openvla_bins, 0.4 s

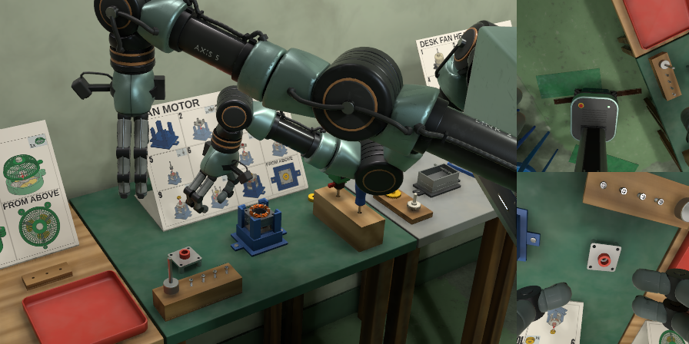R -102 69 1473, -24 82 52, -64 27 -72, 45, tips 0 -33 135, 12 29 131, -12 29 131. L -176 -16 1024, -4 86 51, -4 -51 86, 126, tips 0 75 145, 12 -74 147, -12 -74 147. Base. Camera 964, 1 -87 -49

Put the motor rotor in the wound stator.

89 160 81 127 116 92 87 128 130 126 128 126 127 128 126 127 128 128 128 128 128 128 255 128 128 128 128 128 128 128 128 128 128 128 128
